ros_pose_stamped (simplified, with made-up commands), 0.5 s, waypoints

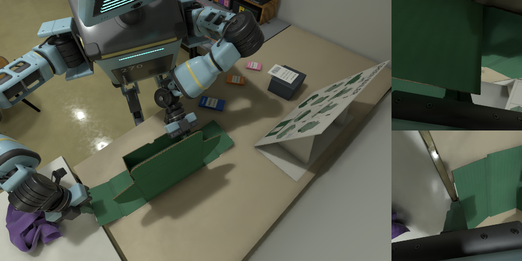R 600 -318 24, 5 22 -97, -21 96 21, 0. L 537 63 57, 77 15 -62, -20 98 -1, 2. Base. Camera 885 -43 714, -53 18 -83, 36 93 -3
right_pose: {position: {x: 0.5999, y: -0.3178, z: 0.0241}, orientation: {x: -0.103, y: 0.988, z: 0.108, w: 0.034}}
right_gripper: {position: 0.0000}
left_pose: {position: {x: 0.5370, y: 0.0635, z: 0.0568}, orientation: {x: -0.093, y: 0.895, z: 0.038, w: 0.435}}
left_gripper: {position: 0.0018}
base: {forward: 0.0000, left: 0.0000, turn_left: 0.000}

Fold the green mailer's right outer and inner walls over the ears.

right_pose: {position: {x: 0.5906, y: -0.2698, z: 0.0291}, orientation: {x: -0.102, y: 0.967, z: 0.232, w: 0.021}}
right_gripper: {position: 0.0005}
left_pose: {position: {x: 0.5391, y: 0.0641, z: 0.0507}, orientation: {x: -0.095, y: 0.900, z: 0.036, w: 0.425}}
left_gripper: {position: 0.0000}
base: {forward: -0.0001, left: -0.0001, turn_left: 0.000}
